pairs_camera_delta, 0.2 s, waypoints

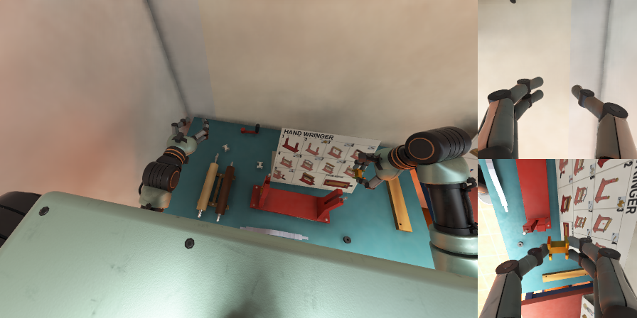R 409 51 579, 0 34 94, 19 -92 33, 25, tips 0 -20 145, 12 22 147, -12 22 147. L -152 -128 601, 21 -74 64, -97 -23 5, 43, tips 0 31 145, 12 -29 146, -12 -30 147. Base. Camera 860, 1 -49 -87

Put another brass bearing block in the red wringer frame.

R: position x=+6 y=-1 z=+4 rotation rx=-0.2 ry=-0.2 rz=+0.1 grip=-15 thumb thumb_x=+0 thumb_y=+16 thumb_z=-6 index index_x=+0 index_y=-14 index_z=-4 middle middle_x=+0 middle_y=-14 middle_z=-4 | L: position x=+6 y=-2 z=+2 rotation rx=-0.1 ry=-0.3 rz=+0.0 grip=+1 thumb thumb_x=+0 thumb_y=-1 thumb_z=+0 index index_x=+0 index_y=+0 index_z=+0 middle middle_x=+0 middle_y=+0 middle_z=+0 | base forward=+1 left=-1 turn_left=+0.0
